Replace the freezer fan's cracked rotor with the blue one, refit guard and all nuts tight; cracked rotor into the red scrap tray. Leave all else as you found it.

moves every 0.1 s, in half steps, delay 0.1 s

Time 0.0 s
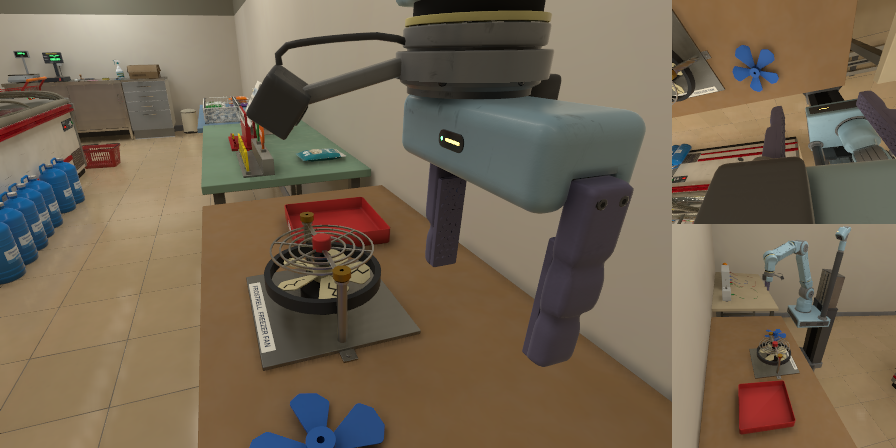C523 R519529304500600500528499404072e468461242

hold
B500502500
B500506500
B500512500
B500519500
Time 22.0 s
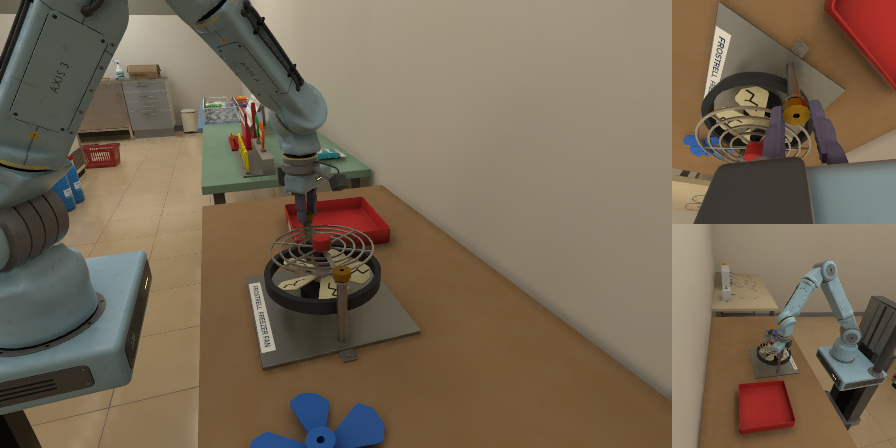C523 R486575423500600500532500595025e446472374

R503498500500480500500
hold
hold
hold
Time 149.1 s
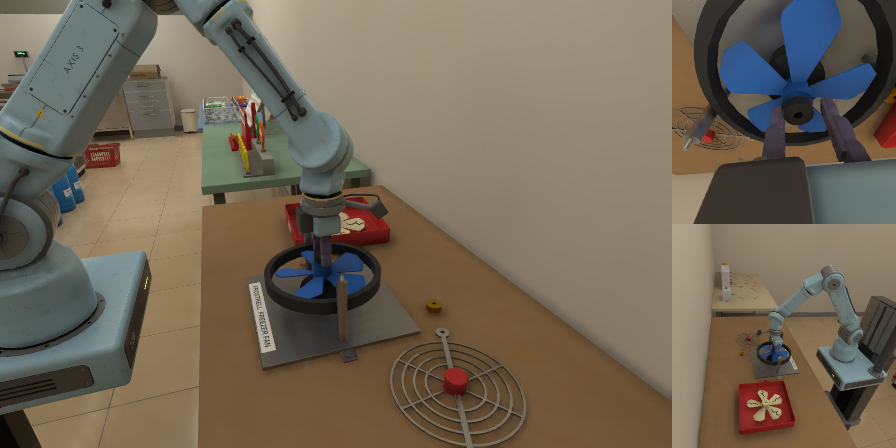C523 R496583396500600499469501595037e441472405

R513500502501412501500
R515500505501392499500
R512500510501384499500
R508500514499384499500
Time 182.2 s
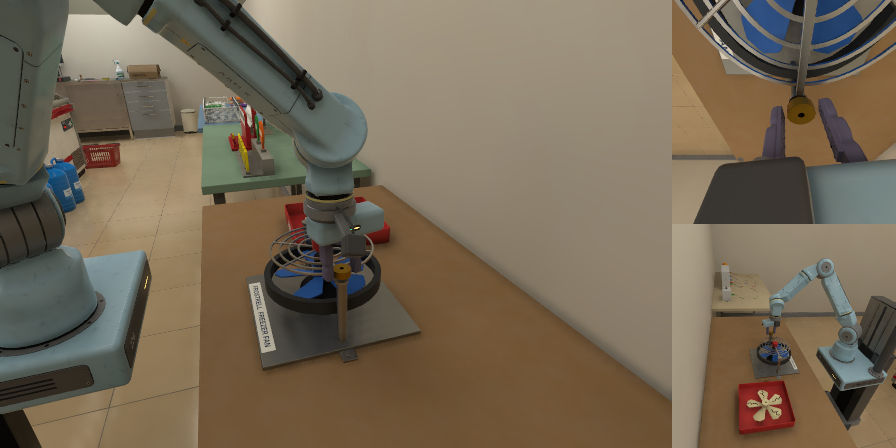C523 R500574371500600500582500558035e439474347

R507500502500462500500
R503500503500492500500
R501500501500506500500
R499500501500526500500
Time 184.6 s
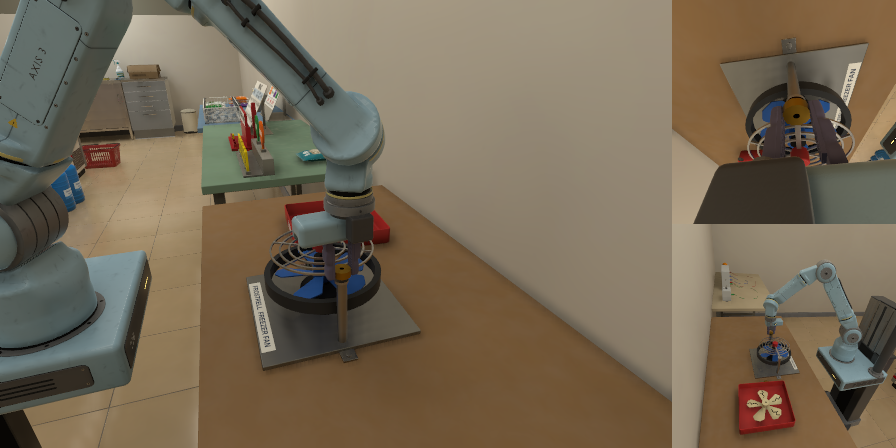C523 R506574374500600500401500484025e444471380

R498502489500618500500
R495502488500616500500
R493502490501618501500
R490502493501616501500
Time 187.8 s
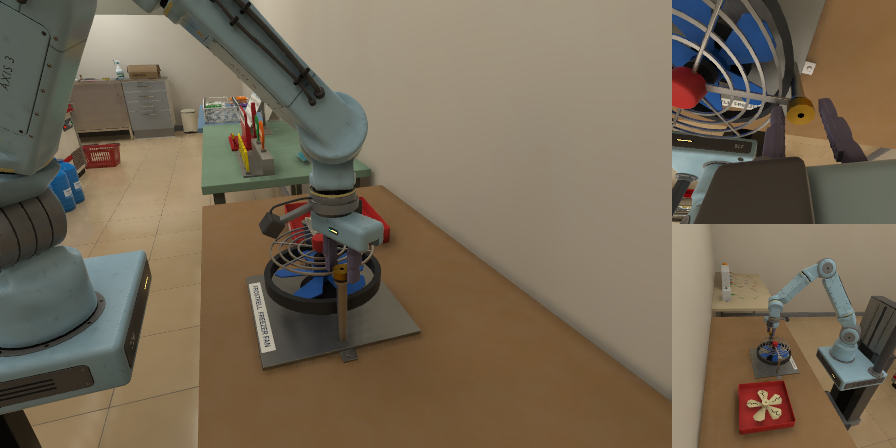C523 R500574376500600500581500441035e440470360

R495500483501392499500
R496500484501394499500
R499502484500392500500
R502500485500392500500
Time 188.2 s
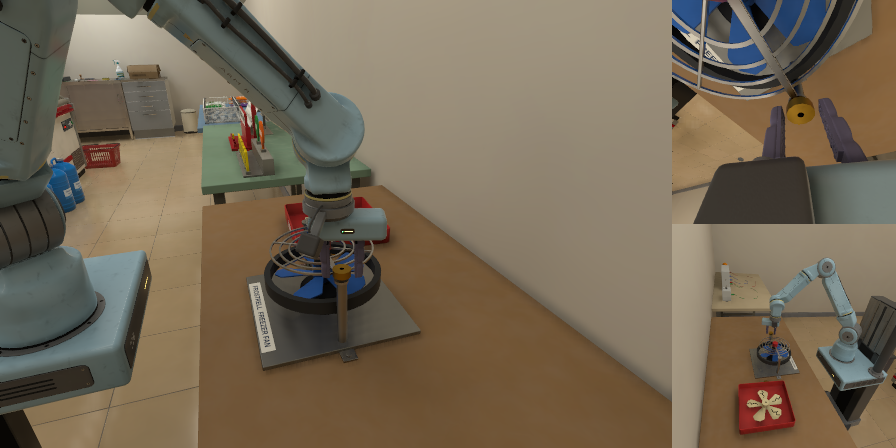C523 R499574373500600500598500520035e439472351

R509500486500398500500e503520456
R510500490500406500500
R510502496500428500481
R507500502500466500500
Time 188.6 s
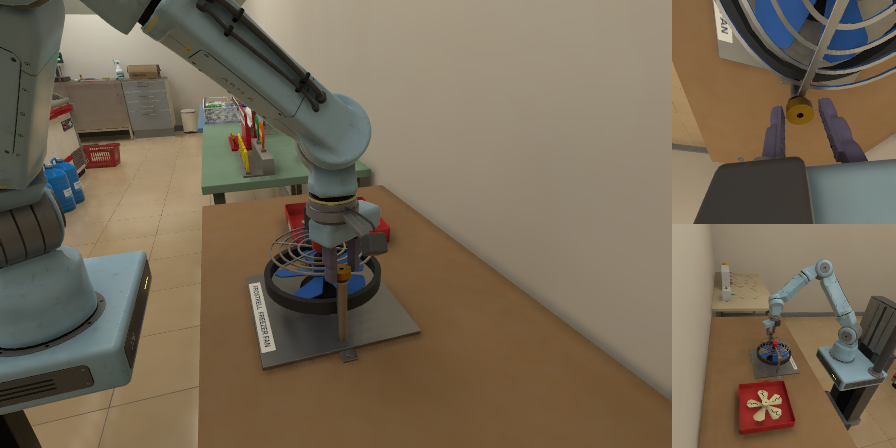C523 R500575371500600500568500574035e440476344

R503500503500494500500
R500500500500506500500
R499500501500524500500
R496500504500552500500
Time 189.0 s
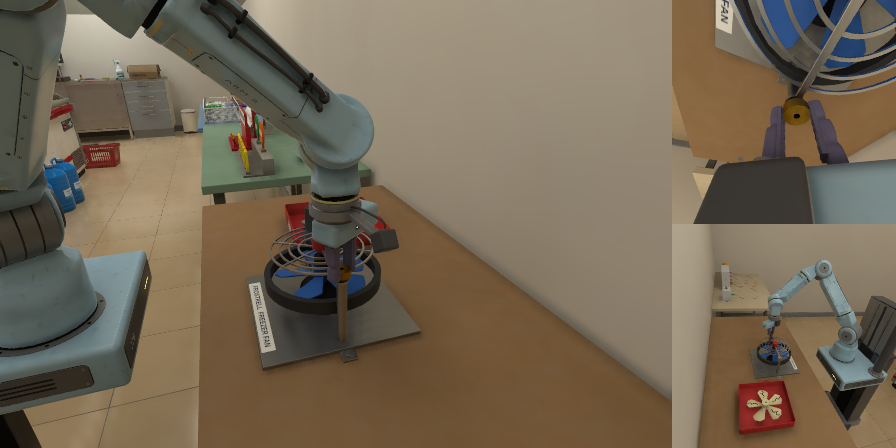C523 R501575371500600500564500577025e440476344

R496500507500578500500
R495500510500598500500
R497500511500606500500
R500500511500608500500
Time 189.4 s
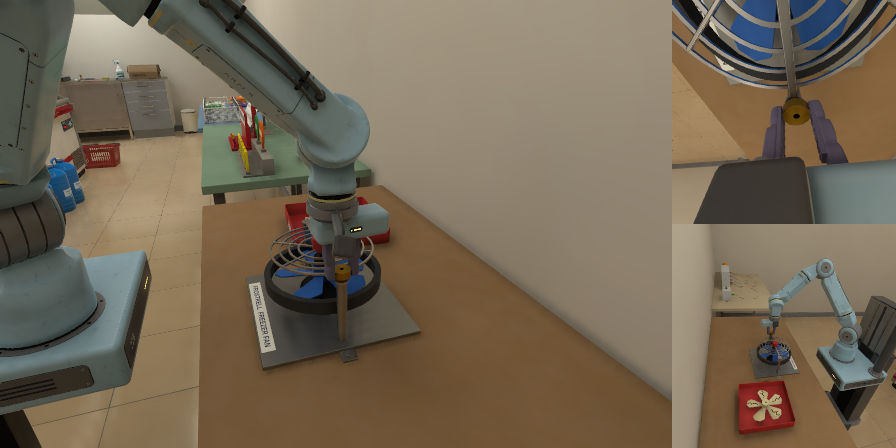C523 R500575373500600500597500525025e440474349

R502500511500606500500e502490531
R504500510500608500500
R507500510500612500500
R508500509500614500500
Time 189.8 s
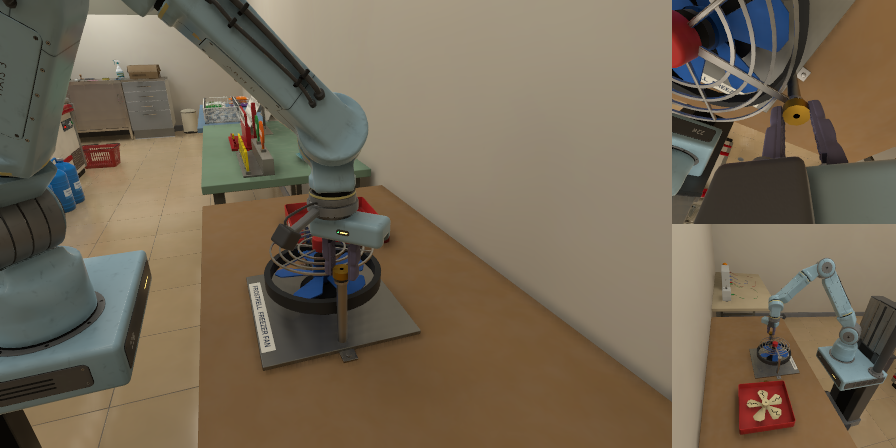C523 R500575375500600500585500447025e440471357

R510500507500614500500
R513500505500614500500
R513500502500618500500
R513500499501618501500
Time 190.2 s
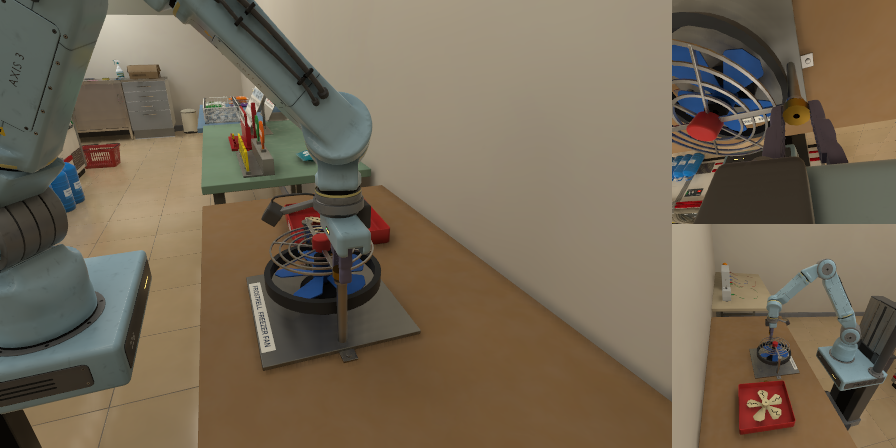C523 R502575377500600500515500401025e441470366

R513500496501618501500
R512500495500618500500e508502526
R510500493500618500500e506502524
R507500490500618500500
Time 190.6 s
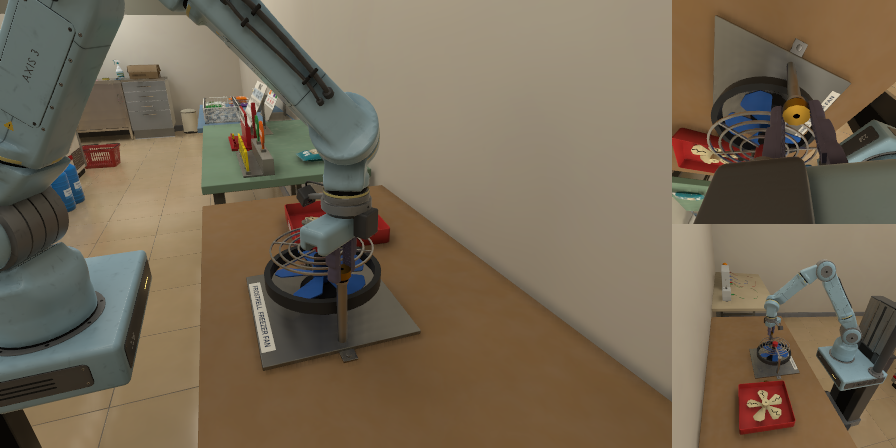C523 R505575376500600500432500427025e443470373

R506500489500618500500
R502500487501618501500
R500502489501618501500
R498502489500618500500
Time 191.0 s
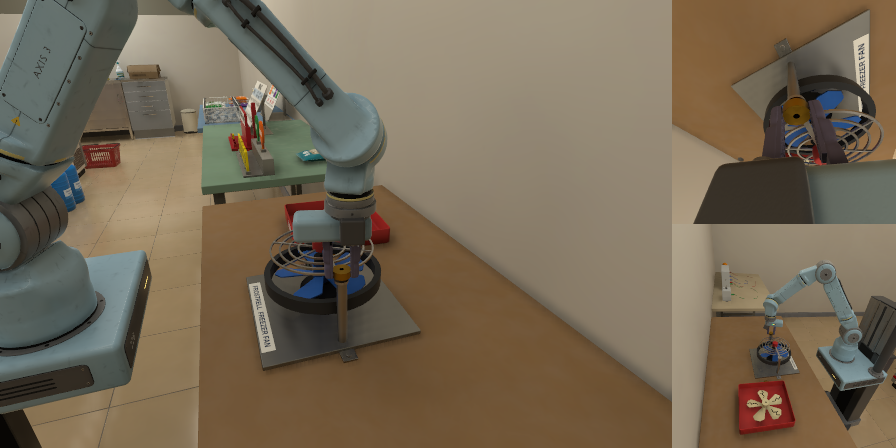C523 R506575373500600500400500508025e444471380

R495502488500616500500
R492502491501616501500
R490502493501616501500
R490502495501608501500e499504528
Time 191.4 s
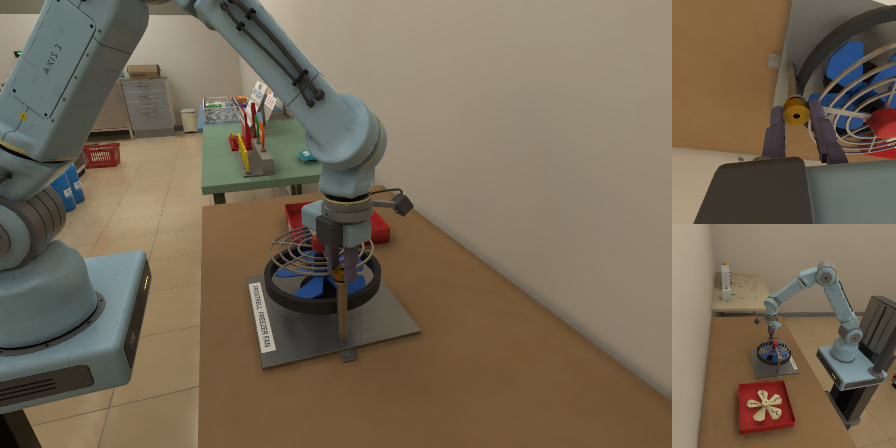C523 R504575371500600500452500588025e444471390

R492502497501592501510
R494502500500560500500
R499502501500522500500
R499500501
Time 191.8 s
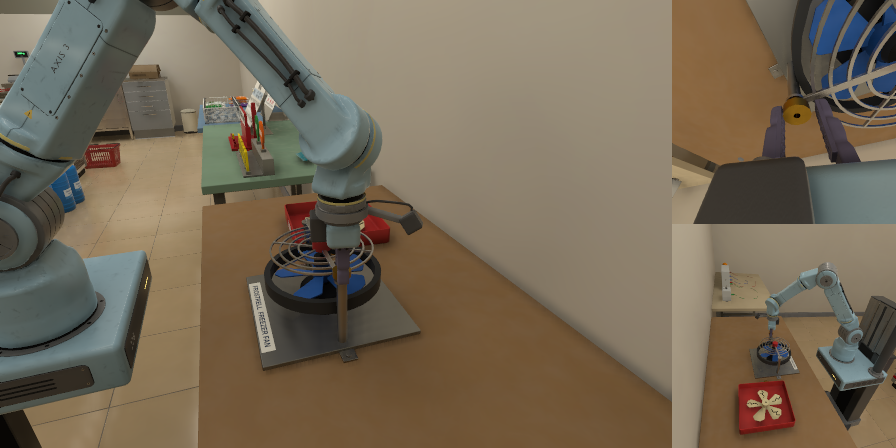C523 R503575370500600499496501600035e444472394

hold
hold
R506500497501462501500
R512500495500422500500
R514500498500398500500
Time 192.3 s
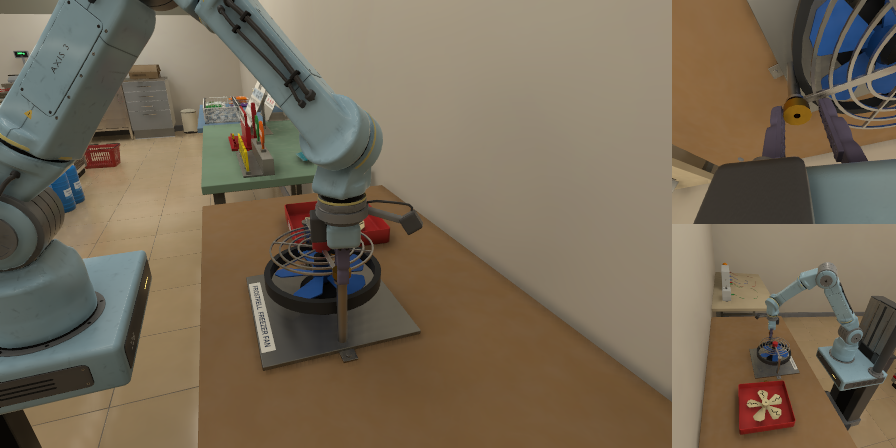C523 R504575370500600500477500597035e444472391

R514500506500386500500
R512500513500382500500
R509500516500382500500
R507498516501384499500e498496463
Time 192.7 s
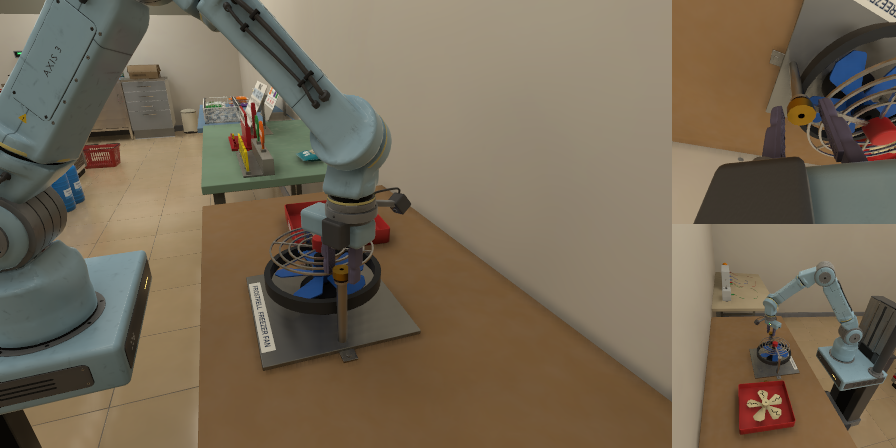C523 R507575372500600500411500547035e445472384

R504500516501384499500e497496462
R498500515499382499500e496498466
R492500518499382499500
R490500515500382500500
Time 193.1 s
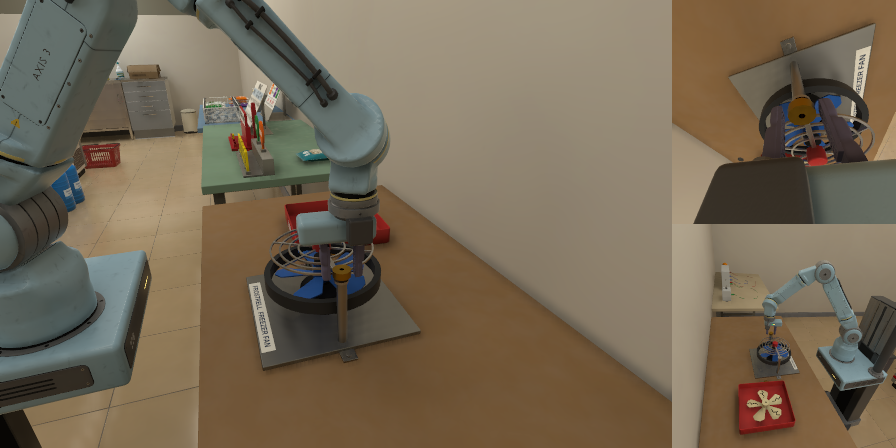C523 R507575375500600500408500461035e444471376

R488500511500382500500
R486500508500384500500
R481500506500382500500
R483500502499382499500
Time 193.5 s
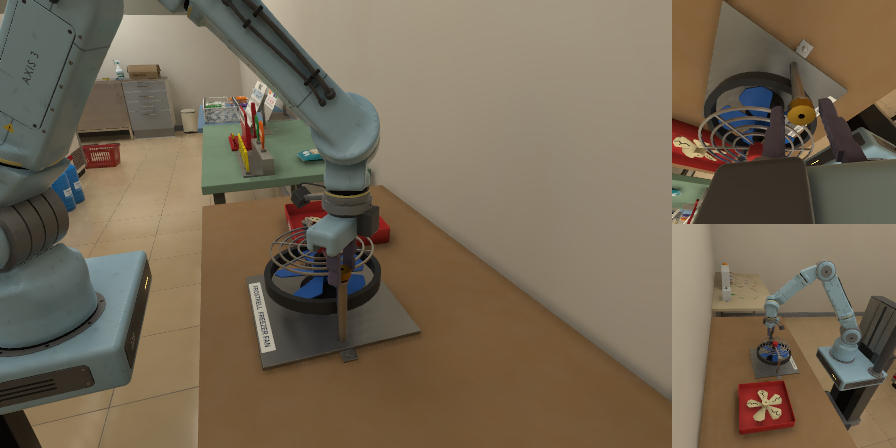C523 R504575378500600500473500404035e442470370

R483500499499382499500
R483500494500382500500
R486500491500386500500e493502454
R489500488500390500500
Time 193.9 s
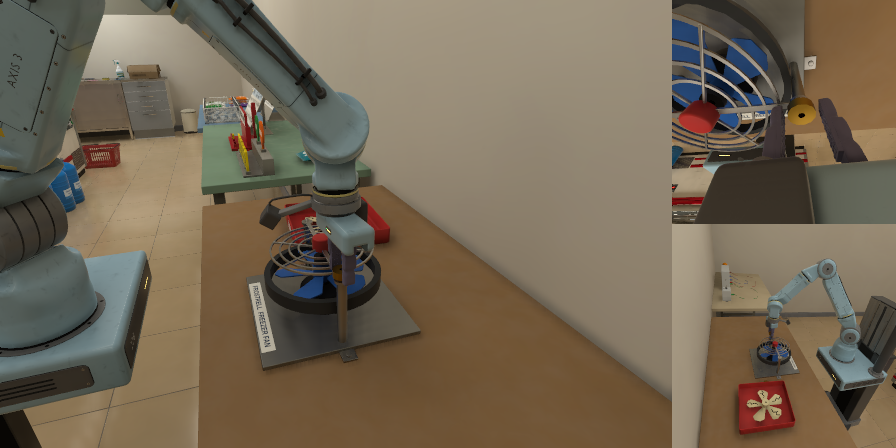C523 R501575377500600500549500413035e441470364

R489500485500390500500
R492500486500392500500
R496500484500392500500
R501500483500392500500
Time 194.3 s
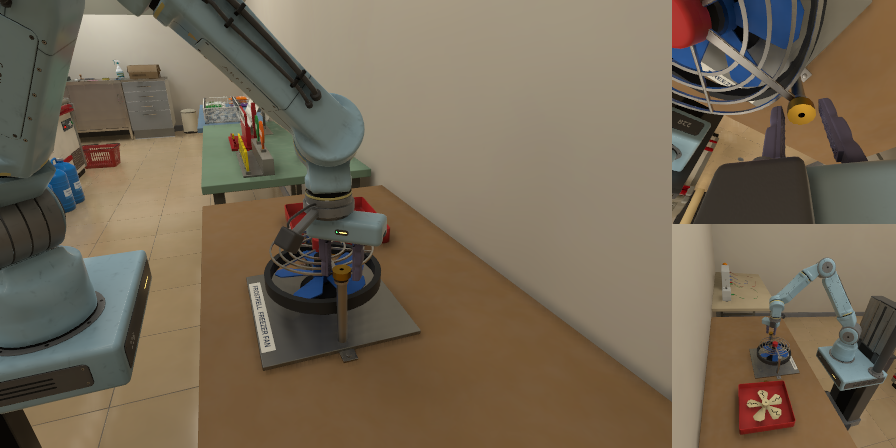C523 R499575374500600500599500488035e439472353

R505500485500392500500
R508500488501396499500
R510500490501406499500e506522459
R510502496500430500481
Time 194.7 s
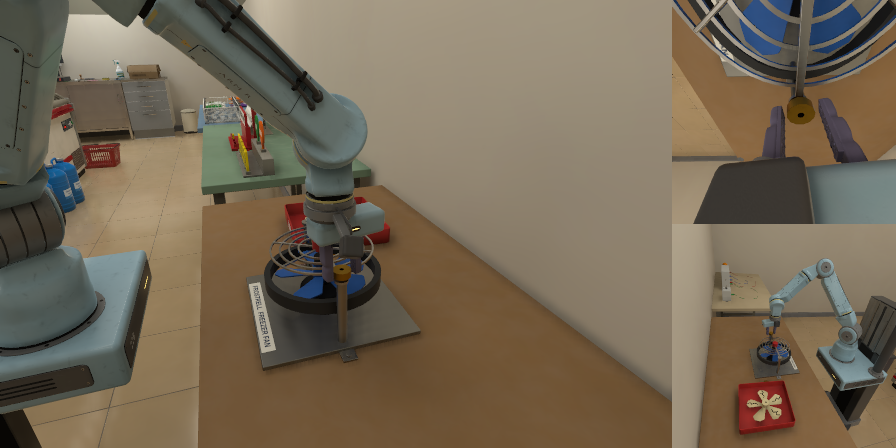C523 R499575371500600500583500555035e439474347

R508502500500464500500
R503500503500494500500
R500498503500506500500
R499498501500524500500
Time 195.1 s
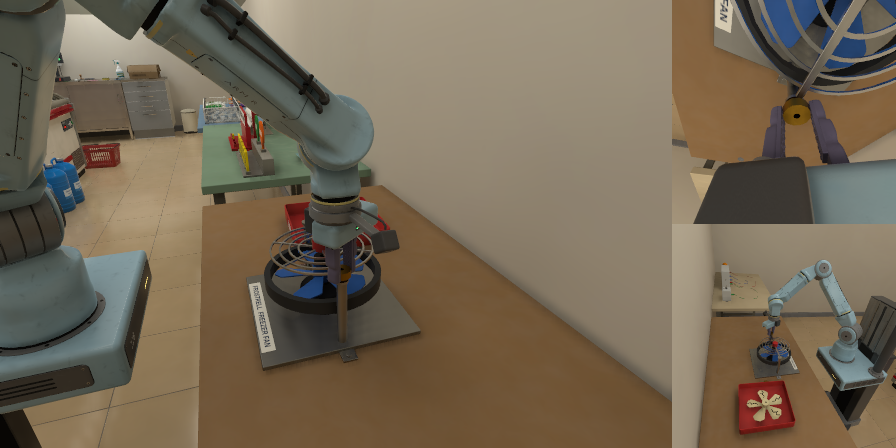C523 R501575371500600500562500579025e441477343

R496500504500552500500
R496500507500578500500
R495500510500594500500
R497500511500604500500
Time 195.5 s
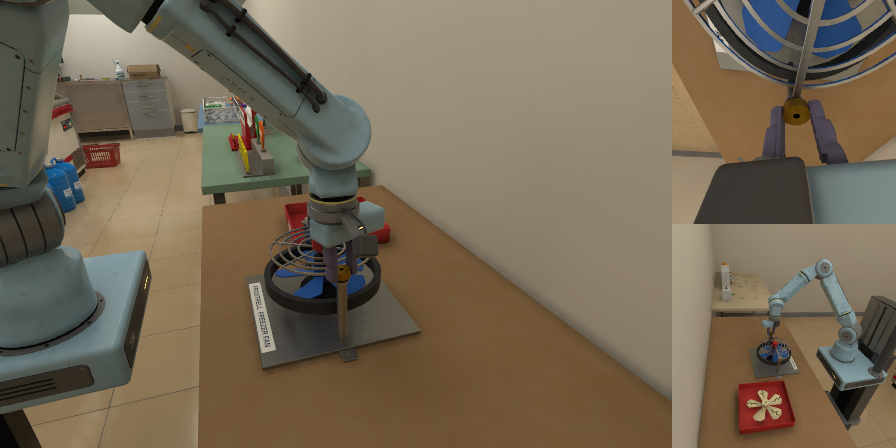C523 R500575372500600500590500544025e440474349

R500500511501608501500
R501500513501608501500e502492534
R505500512501610501500e503494533
R507500510501610501500e504494537
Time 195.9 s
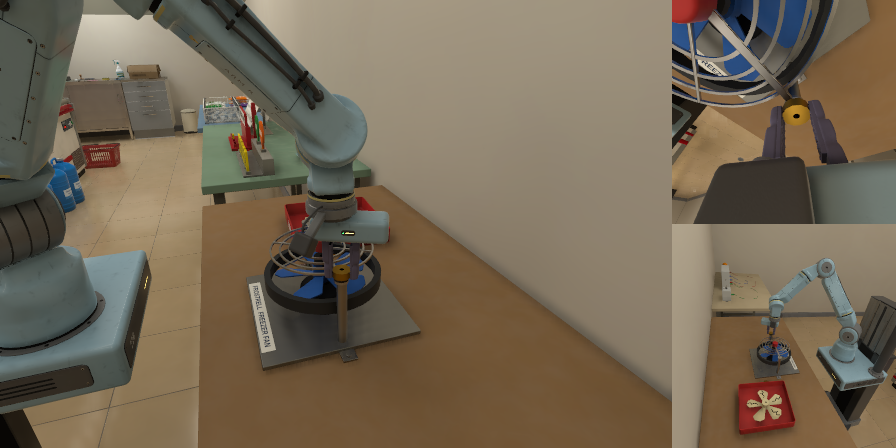C523 R500575375500600500594500465025e440471357

R510500510501614501500e507494537
R511500509501614501500e509496536
R513500505501614501500e509498536
R513500502501614501500e507500534
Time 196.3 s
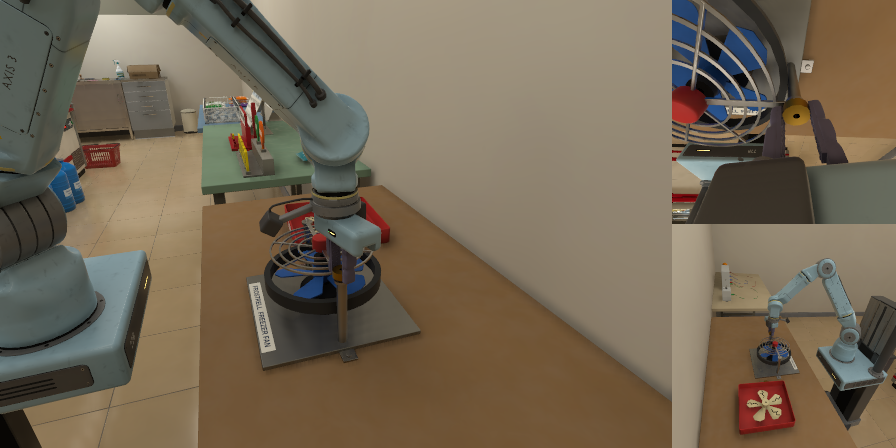C523 R501575376501600500544500410025e441470363

R514500500501618501500e509502533
R514500498501620501500
R513500493501620501500
R512500492501616501500
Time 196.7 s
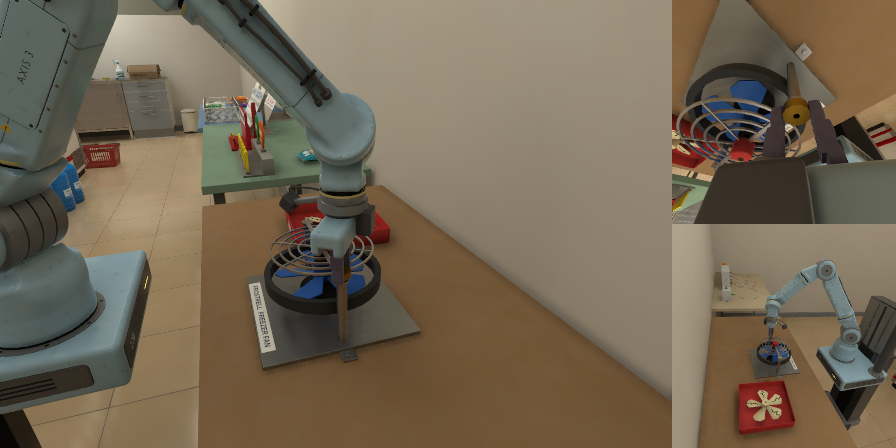C523 R504575376500600500449500414025e443470373

R509500489501618501500
R506500489501618501500
R503500486501618501500
R500500486501616501500
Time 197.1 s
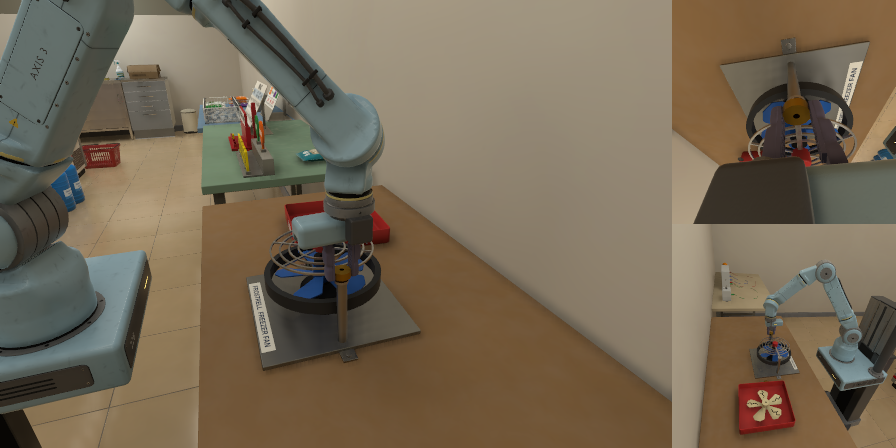C523 R506575374500600500401500485025e444471381

R496500487501618501500e502502526
R495500488501616501500e502502526
R493500490501620501500e500504533
R490500493501618501500e500504535
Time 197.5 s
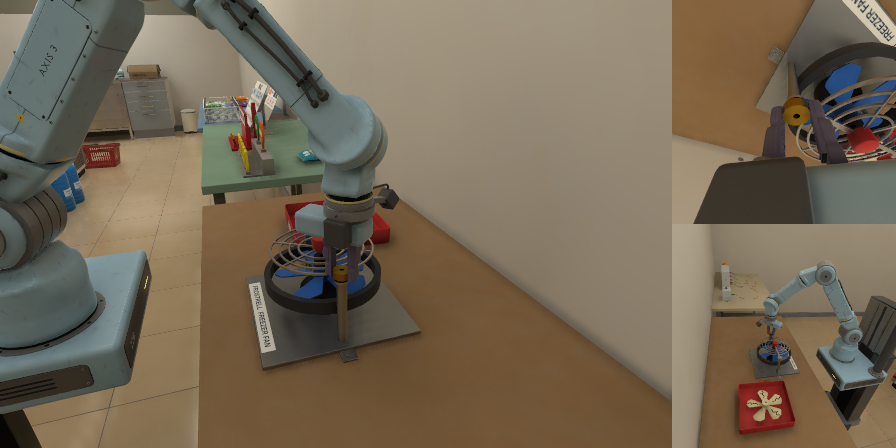C523 R505575372500600500419500559025e444471385

R490500495501608501500e500504533
R492500497501590501510e499504528
R494500500501558501500
hold
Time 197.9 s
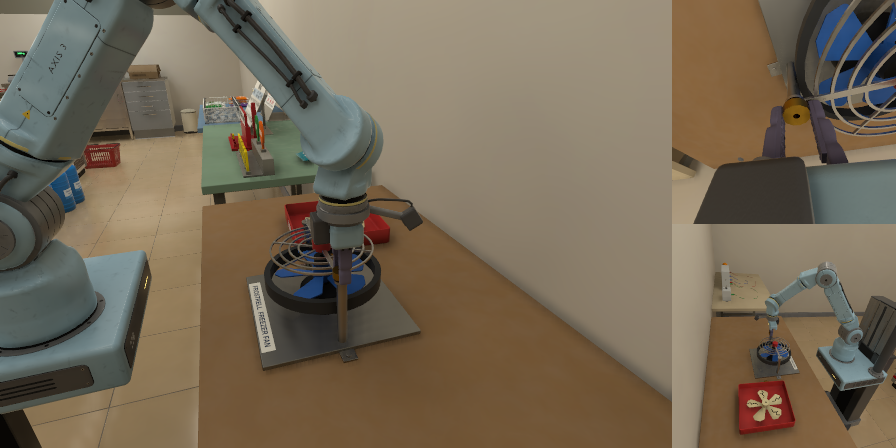C523 R503575370500600500491500600029e444472394

hold
R499502501
hold
R499502501500500500500
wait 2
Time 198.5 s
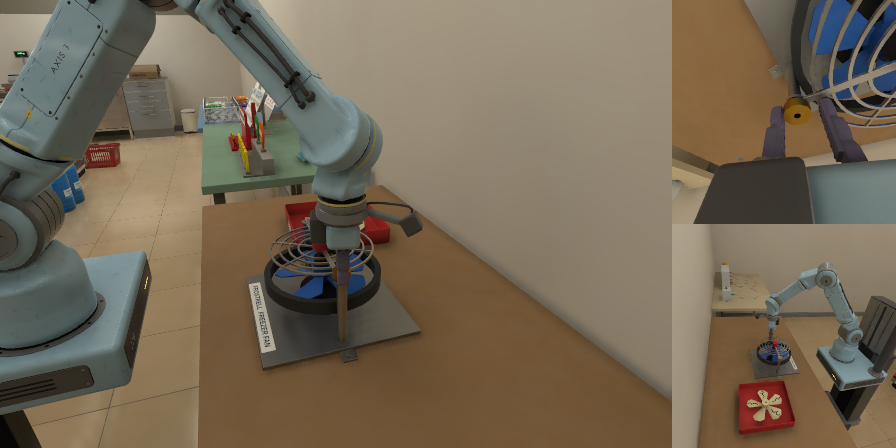C523 R503575370500600500496500600035e444472394

R504500499500460500500
R511500498500418500500
R516500499500396500500
R515498505500386500500
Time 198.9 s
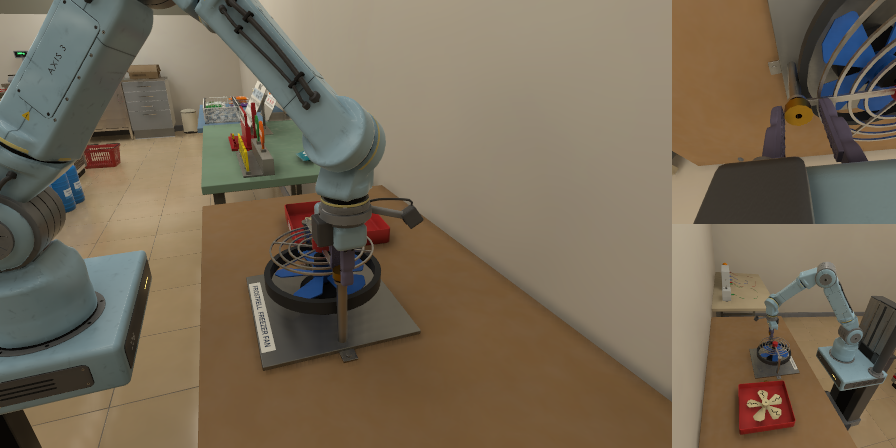C523 R505575370500600500448500586035e445472389

R512498510500382500500
R509500513500382500500
R507500516500384500500e498498463
R501500518500382500500e497496462
